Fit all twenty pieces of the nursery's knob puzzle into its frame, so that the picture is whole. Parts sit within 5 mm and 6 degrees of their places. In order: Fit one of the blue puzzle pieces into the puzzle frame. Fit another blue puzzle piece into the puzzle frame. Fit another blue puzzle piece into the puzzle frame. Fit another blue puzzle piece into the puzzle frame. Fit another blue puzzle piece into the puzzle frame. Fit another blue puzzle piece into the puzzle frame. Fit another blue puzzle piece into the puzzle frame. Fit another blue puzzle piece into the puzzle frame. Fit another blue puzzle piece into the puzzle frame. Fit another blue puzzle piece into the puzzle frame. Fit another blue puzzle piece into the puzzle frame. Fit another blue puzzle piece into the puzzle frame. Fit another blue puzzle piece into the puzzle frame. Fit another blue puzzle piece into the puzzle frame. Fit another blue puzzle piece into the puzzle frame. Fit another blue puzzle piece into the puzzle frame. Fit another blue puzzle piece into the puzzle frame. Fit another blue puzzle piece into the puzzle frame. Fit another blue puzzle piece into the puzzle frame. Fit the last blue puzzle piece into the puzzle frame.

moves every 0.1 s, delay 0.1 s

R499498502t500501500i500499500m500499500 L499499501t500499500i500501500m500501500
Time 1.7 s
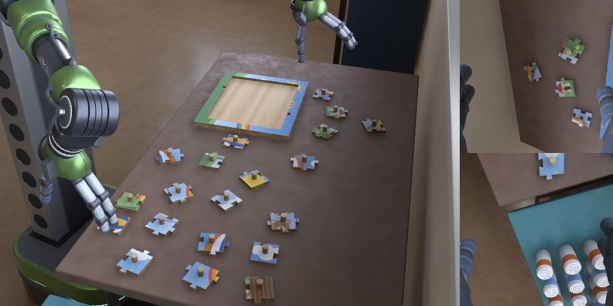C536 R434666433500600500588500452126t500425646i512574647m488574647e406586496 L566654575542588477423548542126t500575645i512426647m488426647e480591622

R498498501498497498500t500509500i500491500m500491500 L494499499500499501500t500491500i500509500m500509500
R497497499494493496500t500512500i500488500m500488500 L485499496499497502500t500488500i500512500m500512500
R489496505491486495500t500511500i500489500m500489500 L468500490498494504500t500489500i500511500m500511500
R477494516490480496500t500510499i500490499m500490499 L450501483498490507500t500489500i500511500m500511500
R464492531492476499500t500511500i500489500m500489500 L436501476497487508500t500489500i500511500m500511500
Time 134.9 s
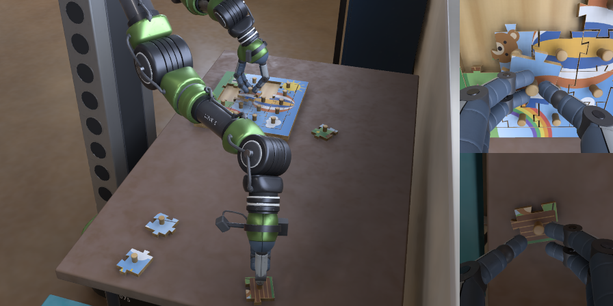C536 R518702428500600500506500600018t500482645i512517646m488517646e467632514 L527698615499600499596501472005t500510646i512489646m488487646e462649691

L530511537501486499500
L517515521
L508516510
L502512504
hold
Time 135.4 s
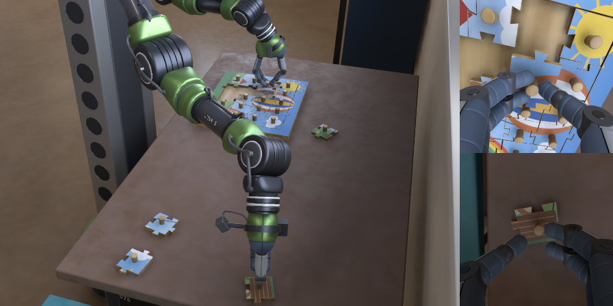C536 R518702428500600500506500600018t500482645i512517646m488517646e467632514 L535703624500600500599500484005t500510646i512489646m488487646e456648687

hold
hold
hold
R500506501 L499500501499499498500
R499513502 L499501501498498497500
R499519502 L499503501
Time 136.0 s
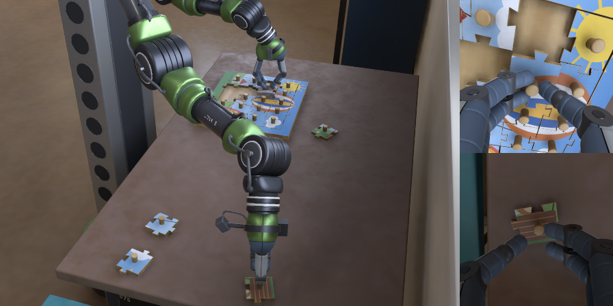C536 R518703428500600500506500600018t500482645i512517646m488517646e468632514 L535704624501600500599499484005t500510646i512489646m488487646e455648688

R499519502t500503500i500497500m500496500 L500504501
R499513501t500504500i500496500 L500505501
R500506501i500496500m500496500 L500505501
Rt500504500i500496500m500495500
Rt500504500i500496500
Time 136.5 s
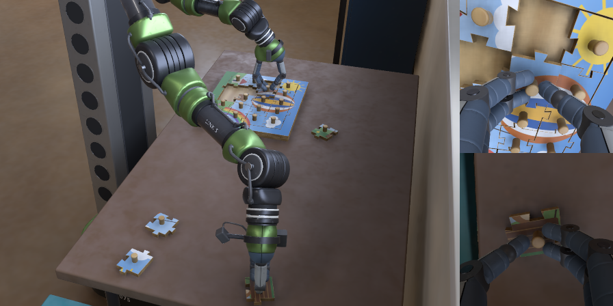C536 R518710428500600500506500600011t500485645i512514646m488513646e469631513 L535706624503600499599497485005t500510646i512489646m488487646e455648688

Ri500496500m500495500
R499499501t500499500i500496500m500495500
Rt500500499i500500499m500499500
hold
Rt500501500i500501500
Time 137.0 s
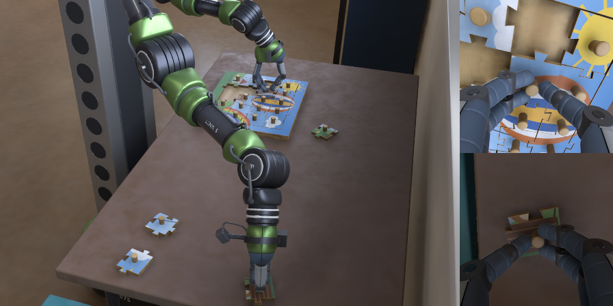C536 R518710429500600500506500600007t500486645i512511646m488509647e468631513 L535706624503600499599497485005t500510646i512489646m488487646e455648688

Rt500501500
hold
hold
R499499501
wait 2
R499487501 L499502501499501499500
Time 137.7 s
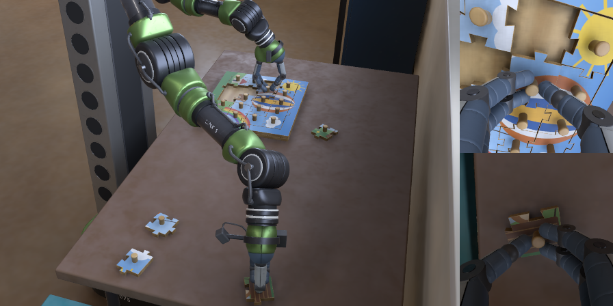C536 R518710428500600500506500600007t500487645i512512647m488510647e468631513 L535706624503600499599497485005t500510646i512489646m488487646e455648688

R499476502500501500500 L499504501m500501500
R501467506500503500500 Lt500499500
R504467515500507500500 L499502501t500501500i500499500m500499500
R509475533500516500500 Lt500503500i500497500m500498500
R514486551500526500500 L499498501t500504500i500496500m500496500
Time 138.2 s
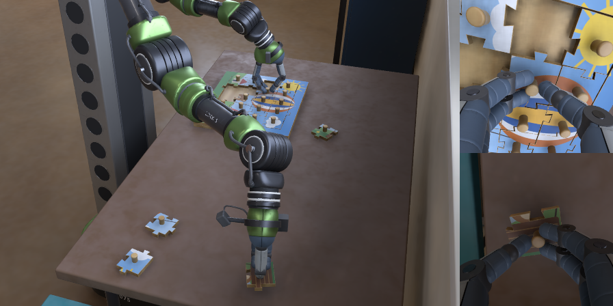C536 R519699433500600500514500599007t500487645i512512647m488510647e467635518 L535708624503600498599496484007t500511646i512488646m488486647e454647689

R518495568500534500500 L500489501t500505500i500495500m500495500
R519498576500538500500 L500479502t500506500
R517499580500541500500 L505472504500499500500m500499500
R515500581500542501500 L512471508500496500500m500501500
R512500581501542501500 L527479517500491500500
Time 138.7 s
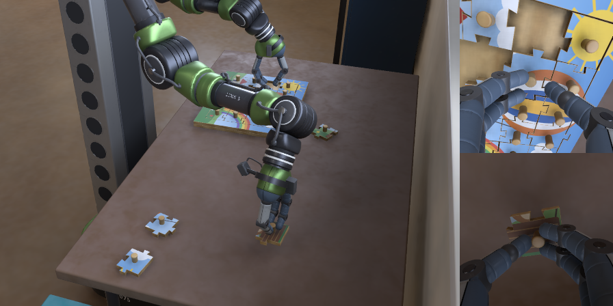C536 R527698467501600499567500574007t500487645i512512647m488510647e470641532 L537699626503600498599496487018t500518646i512483647m488482647e454648688

R514499579501541499500 L541488528500486501500
R526497568498536491500 L550496540500482501500
R540494557494530482500 L552498548500479501500
R551493551494528475500 L548499555501478501500
R554492554497531470500 L542500560501477501500
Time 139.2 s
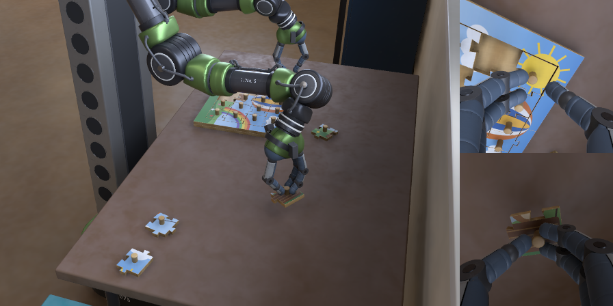C536 R540696491516598491592489538007t500487645i512512647m488510647e471644543 L556697641502600498599498511018t500519646i512483647m488483647e457652671

R551492562504538468500 L535500565501477501500
R544493573512544468500 L529500568501477501500
R530495585521552474500 L520499571501478501500
R515497595529556481500 L514499570502479501500
R493500603534557493500 L507499558502483501500
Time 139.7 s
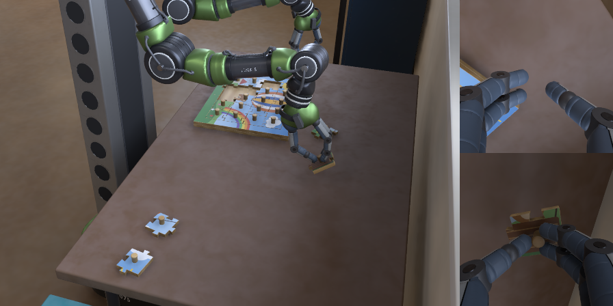C536 R558694521546587483582451471007t500487645i512512647m488510647e466648552 L568697669500600499591500543018t500519646i512483647m488483647e467655661

R472502606536554503500 L503500542502488500500
R451505604533547514500 L500500524501493500500
R435506599528539521500
R423507590519531526500
R417508581512527527500
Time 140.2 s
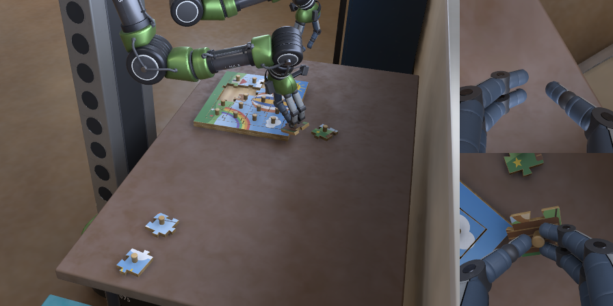C536 R539696564522597497545487412007t500487645i512512647m488510647e450654561 L569697680500600500585500552018t500519646i512483647m488483647e470655660

R426506576507527522500
R439504574504531515500
R453502575503536508500
R461501575502539504500
R465501574502540501500
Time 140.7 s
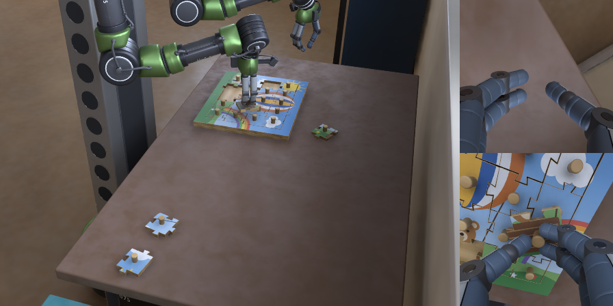C536 R514698596500600498502498400007t500487645i512512647m488510647e430656564 L569697680500600500585500552018t500519646i512483647m488483647e470655660

R467501570502538499500
R473505557502531499500
R480510541502522499500
R489514523502513499500
R495515510501506499500
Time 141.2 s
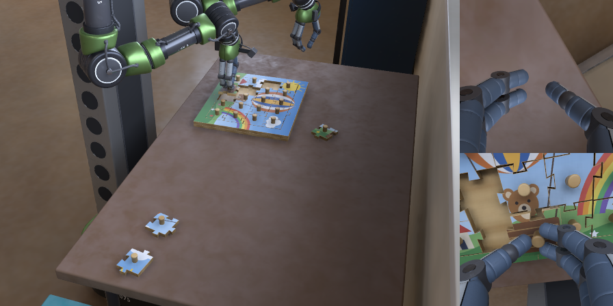C536 R503701619499600499461499408007t500487645i512512647m488510647e423655560 L569697680500600500585500552018t500519646i512483647m488483647e470655660

R498511503
hold
R499502500
hold
hold
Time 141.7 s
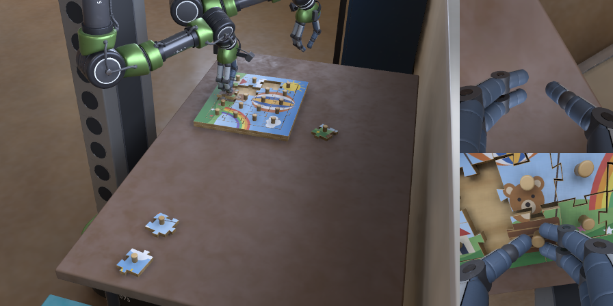C536 R503704619500600500460500408007t500487645i512512647m488510647e422655559 L569697680500600500585500552018t500519646i512483647m488483647e470655660

hold
hold
hold
R499500499 L498499499
hold
hold
L499499499
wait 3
R499500499504500498500
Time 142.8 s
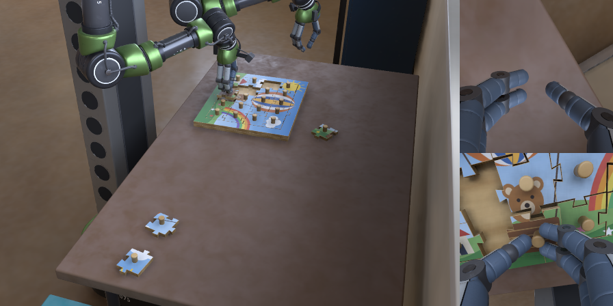C536 R503704619500600500460500408007t500487645i512512647m488510647e422655559 L569697680500600500585500552018t500519646i512483647m488483647e470655660

R499500498508500496500
R499501498507500496500
R499502498
R499503500
R499505500
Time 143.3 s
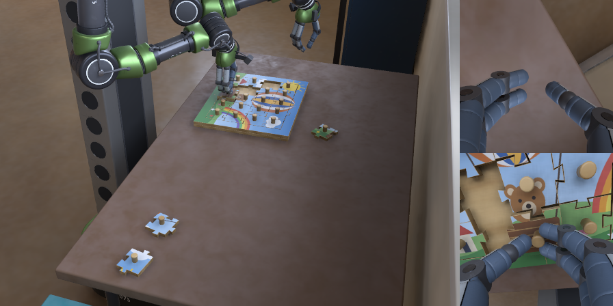C536 R503704619504600507460508409007t500487645i512512647m488510647e419655557 L569697680500600500585500552018t500519646i512483647m488483647e470655660

R499505500
R499505500
hold
hold
hold
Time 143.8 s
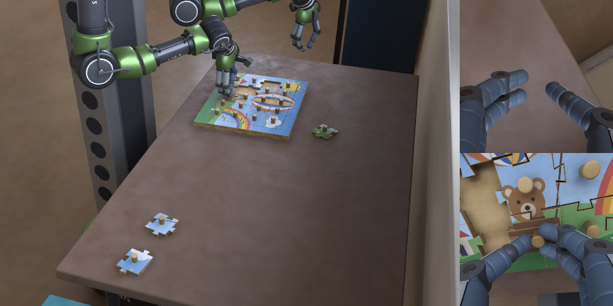C536 R503706619504600507460508409007t500487645i512512647m488510647e418655557 L569697680500600500585500552018t500519646i512483647m488483647e470655660

hold
R499502499502499499500
R499503499
R499503499t500499500i500501499m500502499
R499502500t500497501i500503500m500505500
Rt500496500i500505500m500507500
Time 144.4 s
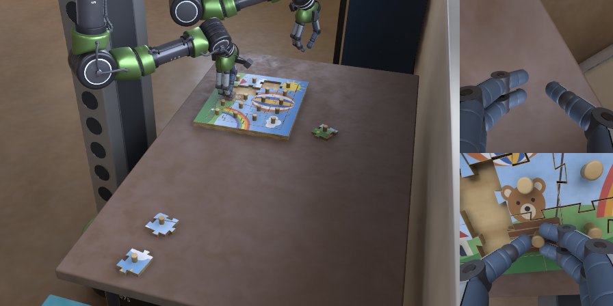C536 R503707619505600509461510409009t500486645i512512646m488511646e418655557 L569697680500600500585500552018t500519646i512483647m488483647e470655660

Rt500496500
hold
hold
R499499500i500501500
R499497500
R499491500
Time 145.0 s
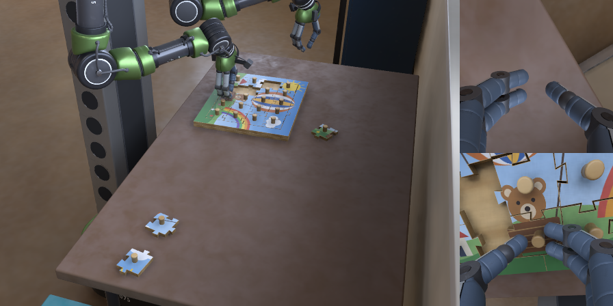C536 R503707619505600509461510408018t500482645i512517647m488517647e418655557 L569697680500600500585500552018t500519646i512483647m488483647e470655660

R499485499
R499481493
R499481485500501500500
R497486466500503501500
R495492446500506501500
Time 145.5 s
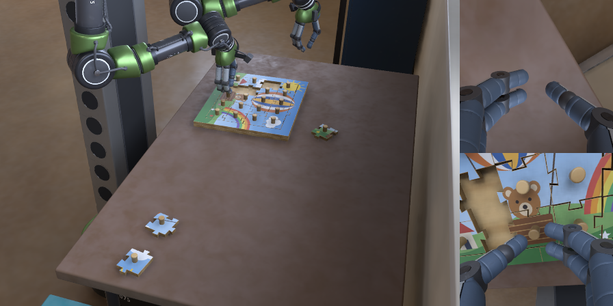C536 R503701614504600509460510409018t500482645i512517647m488517647e415654557 L569697680500600500585500552018t500519646i512483647m488483647e470655660

R493497429500508501500
R491499420499509501500
R489500416498511501500
R488500415498512502500
R486500415498513502500
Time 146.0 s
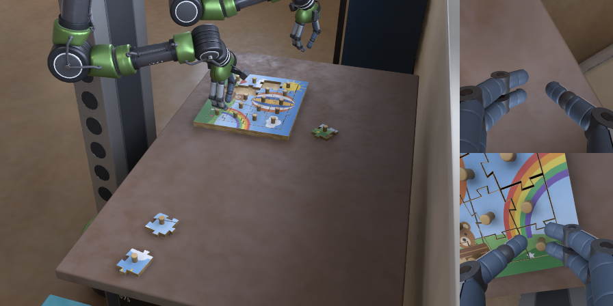C536 R499700582504600508447509415018t500482645i512517647m488517647e402651565 L569697680500600500585500552018t500519646i512483647m488483647e470655660

R485500415498514502500
R483500416498515502500
R482500416498516502500
R480500416498517502500
R479500416498517502500
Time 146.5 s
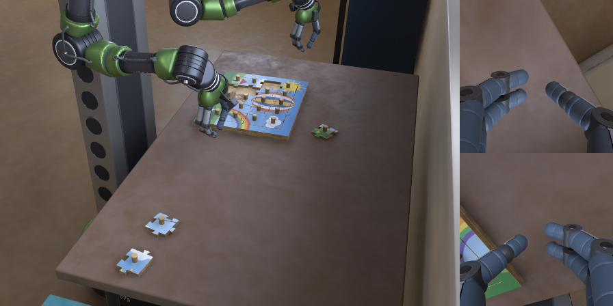C536 R492700546503600507430507429018t500482645i512517647m488517647e408652579 L569697680500600500585500552018t500519646i512483647m488483647e470655660

R477500416498518502500
R476500416498519502500
R474500417498521502500
R472500417498522502500
R471499418498523503500
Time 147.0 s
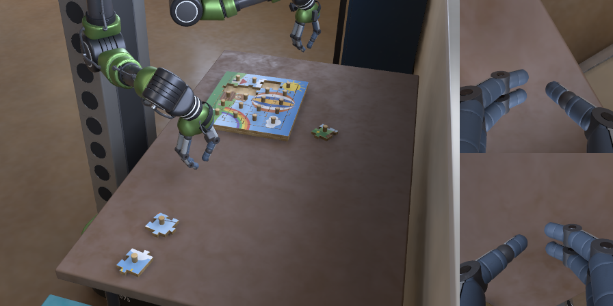C536 R482700511503600505413505451018t500482645i512517647m488517647e424655575 L569697680500600500585500552018t500519646i512483647m488483647e470655660

R469499418498524503500
R468499419498524502500
R467499419498525502500
R465499419498526502500
R464500420498528502500
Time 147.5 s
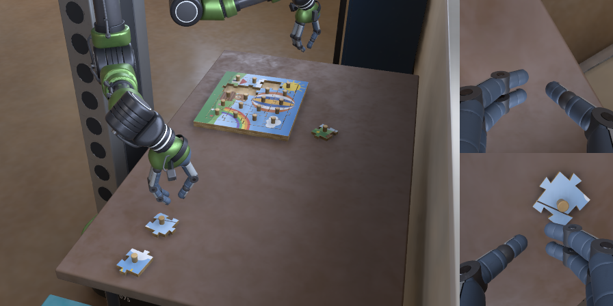C536 R469700478501600503401502485018t500482645i512517647m488517647e432656557 L569697680500600500585500552018t500519646i512483647m488483647e470655660

R463502422498528501500
R464504428498527501500
R470505442498522501500
R479505459498516501500
R488503477498509501500
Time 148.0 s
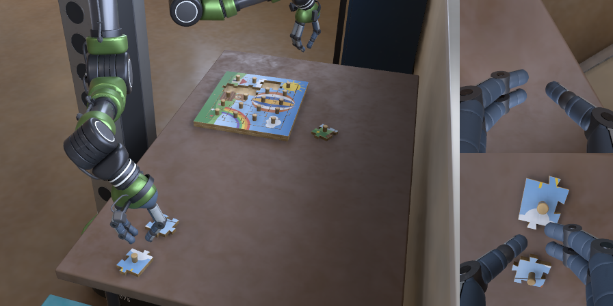C536 R455702450501600501402501520018t500482645i512517647m488517647e432652539 L569697679500600500585500552018t500519646i512483647m488483647e470655660

hold
R498500497
hold
hold
hold
R500506500
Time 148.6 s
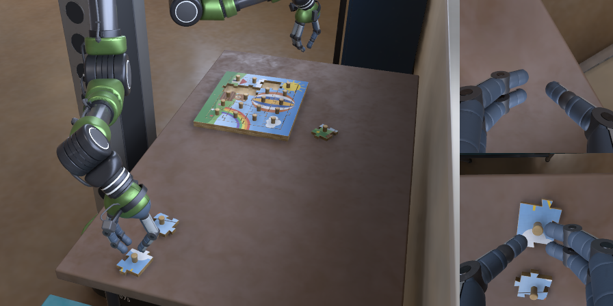C536 R454703447500600500403500523018t500482645i512517647m488517647e432652537 L569697680500600500585500552018t500519646i512483647m488483647e470655660

R500512500
R499518500
R499518500
R499514501
hold
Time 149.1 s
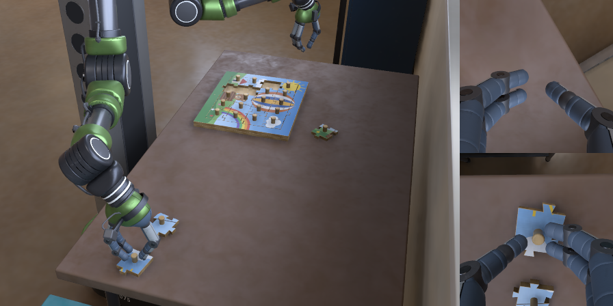C536 R454709447500600500403500523018t500482645i512517647m488517647e432652537 L569697680500600500585500552018t500519646i512483647m488483647e470655660

hold
Rt500503500i500496500m500495500
Rt500504500i500495500
Rt500504500i500495500m500494500
Rt500504500i500495500m500494500
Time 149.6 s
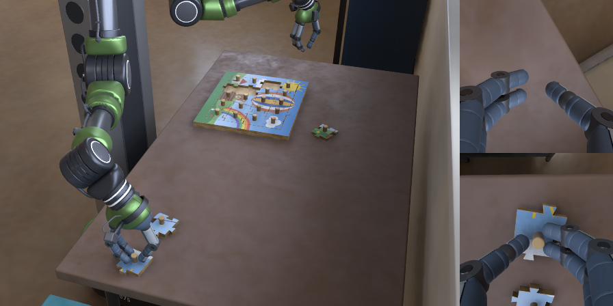C536 R454710447500600500403500523011t500485645i512513647m488513647e432652537 L569697680500600500585500552018t500519646i512483647m488483647e470655660

Rt500504500i500495500m500494500
Rt500502500i500495500m500497500
Rt500499500i500495500m500500499
Rt500501500i500499500m500498499
Ri500500499m500497499
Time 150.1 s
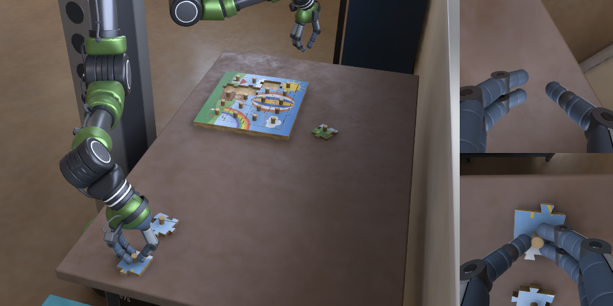C536 R454710447500600500403500523006t500486646i512508647m488510647e432652537 L569697680500600500585500552018t500519646i512483647m488483647e470655660

Ri500501499
Rt500502499m500498499
hold
hold
hold
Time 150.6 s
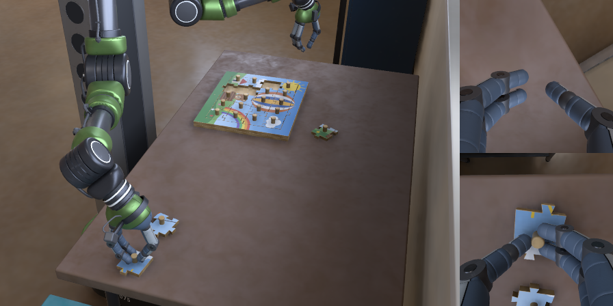C536 R454710447500600500403500523006t500487645i512510647m488509647e432652537 L569697680500600500585500552018t500519646i512483647m488483647e470655660

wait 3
R500487501
R500476502
R502468507500499500500
R505468515500497500500
R513477532500492500500
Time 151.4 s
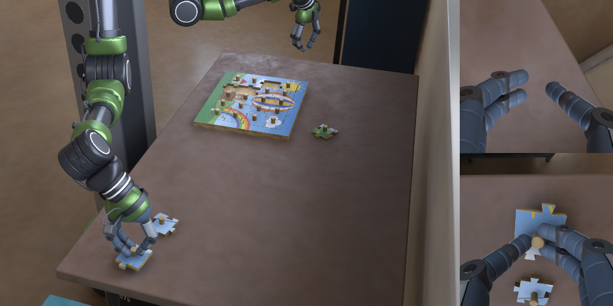C536 R454702448500600500403500523006t500487645i512510647m488509647e432652539 L569697680500600500585500552018t500519646i512483647m488483647e470655660

R521487550500487500500
R528496566501483500500
R531498574501481500500
R532499578501480500500
R533499579500480500500
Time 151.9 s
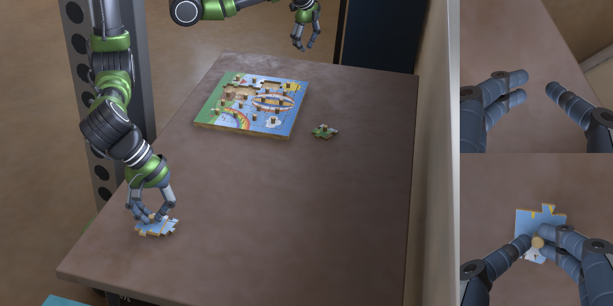C536 R465698471500600500400500502006t500487645i512510647m488509647e431656558 L569697680500600500585500552018t500519646i512483647m488483647e470655660

R533500580500479500500
R533500580501479499500
R533500580501479499500
R533500579501480499500
R533500579501480499500
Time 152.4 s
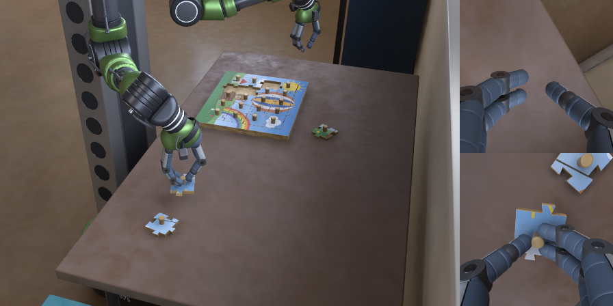C536 R479698505499600499404499472006t500487645i512510647m488509647e423655577 L569697680500600500585500552018t500519646i512483647m488483647e470655660

R533500579501479499500
R533500579501479499500
R533500579501479499500
R533500579501480499500
R534500579501480499500
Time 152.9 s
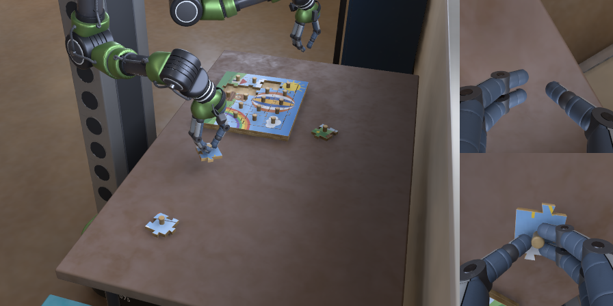C536 R494698538499600499417499444006t500487645i512510647m488509647e409652577 L569697680500600500585500552018t500519646i512483647m488483647e470655660

R534500580501479499500
R534500580501479500500
R535500580501479500500
R535500580501480500500
R535500581502480499500
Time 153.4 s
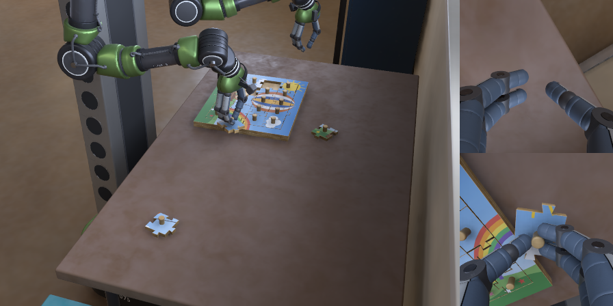C536 R508698571499600498437498422006t500487645i512510647m488509647e414654565 L569697680500600500585500552018t500519646i512483647m488483647e470655660

R535500581502480499500
R534500581502479499500
R534499581501479500500
R534499581501479500500
R535499580501480500500
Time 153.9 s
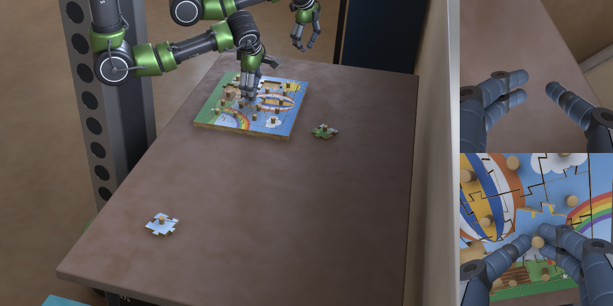C536 R524698608500600499466499406006t500487645i512510647m488509647e437655566 L569697680500600500585500552018t500519646i512483647m488483647e470655660

R534499578501480500500
R532499574501481499500
R525503560501485499500
R518509543502489500500
R510513524502494500500
